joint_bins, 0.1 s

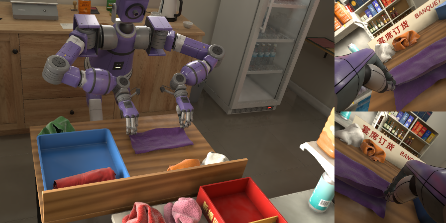R joints 115 38 -107 127 12 -82 105, 529 -61 40, 37 5 -93, 93 0 37, 0, tips 13 42 125, 20 50 126, 4 51 126, -12 47 122. L joints 112 64 -105 132 8 -64 95, 523 181 40, 37 -5 -93, -93 0 -37, 0, tips 12 -41 125, 19 -48 125, 4 -47 125, -12 -47 122. Torso joints 338. Base. Camera 1686 -533 927, -75 40 -52, 38 91 16

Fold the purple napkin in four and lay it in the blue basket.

125 127 124 130 120 124 131 0 128 128 128 128 128 128 128 128 128 128 128 128 123 129 127 130 117 126 132 0 128 128 128 128 128 128 128 128 128 128 128 128 128 128 128 128
